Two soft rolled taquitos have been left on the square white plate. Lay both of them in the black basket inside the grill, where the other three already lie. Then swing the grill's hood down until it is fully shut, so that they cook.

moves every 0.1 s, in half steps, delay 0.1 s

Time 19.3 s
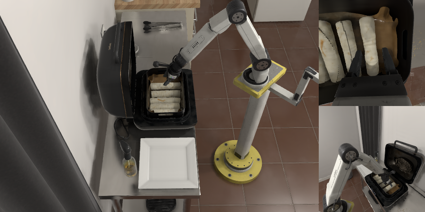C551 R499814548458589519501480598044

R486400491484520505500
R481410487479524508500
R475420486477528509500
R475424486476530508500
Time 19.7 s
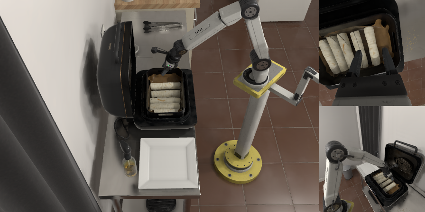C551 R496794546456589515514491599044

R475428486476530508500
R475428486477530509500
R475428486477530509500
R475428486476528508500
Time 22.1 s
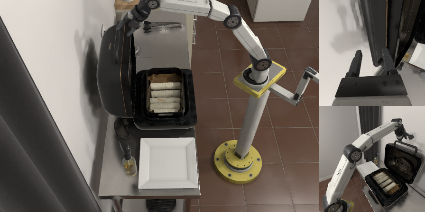C551 R456720530433574500574567500044

R487512499
R474526499500500500497
R464538499
R463540500
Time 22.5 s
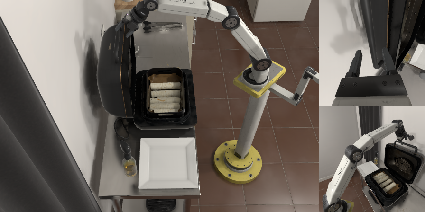C551 R453723530433574500574567500041

R466538500501498502500
R473530500
R484516499
hold
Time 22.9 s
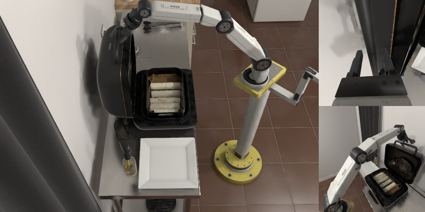C551 R446730530433574500574567501041

hold
R502498499500500500460
hold
R500500500
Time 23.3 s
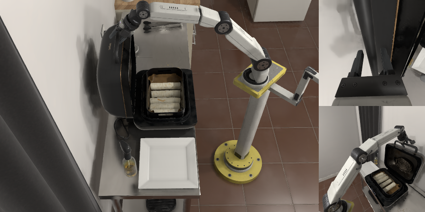C551 R445731530433574500574567501026

hold
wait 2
R521498502500500497500
R548498502501500494500
R578500502500502490500
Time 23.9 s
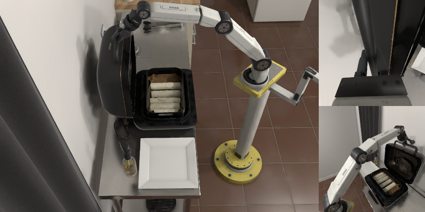C551 R447731530433574500574567501018

R597504501499502486500
R608512502499500486500
R613520502498500484500
R614528500500500483500
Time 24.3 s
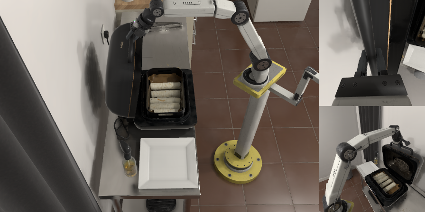C551 R464732530438579500579562501018

R612536500500502483500
R609544500500502483500
R604550500499500481500
R602558500499500481500
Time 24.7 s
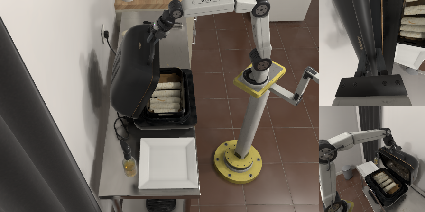C551 R487737530446584500584554500018

R599562499500500483500
R596568499500500483500
R590572498499502481500
R585576497498502484500
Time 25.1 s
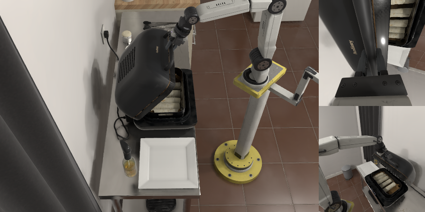C551 R508749530455589500589545501018

R580580498498500484500
R578584498498500484500
R573588498498502484500
R566590499498502484500
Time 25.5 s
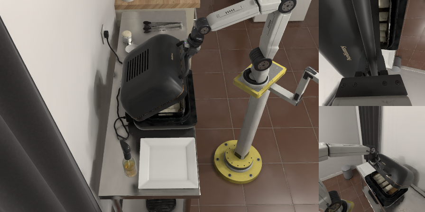C551 R524765530465594500594535501018

R560592498498502484500
R553596498499502486500
R548598497499502486500
R540598498498500487500
